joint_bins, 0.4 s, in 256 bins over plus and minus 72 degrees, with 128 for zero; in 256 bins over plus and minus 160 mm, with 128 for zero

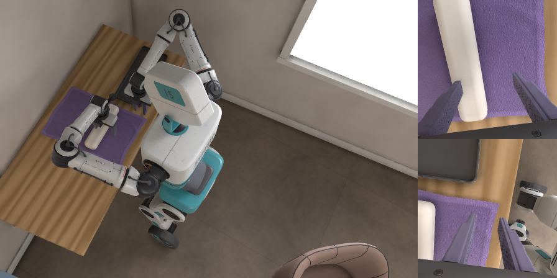R joints 122 31 -128 129 -79 58 -11, 326 -131 108, 0 1 -100, -99 -11 0, 36. L joints 105 16 -115 102 -79 67 -3, 412 37 85, 1 0 -100, -99 -11 -1, 84. Torso joints 362. Base. Camera -224 606 1863, 10 -40 -91, -87 -49 12

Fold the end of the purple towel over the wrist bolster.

114 123 127 123 114 122 135 72 131 143 119 162 112 117 148 167 129 128 128 128
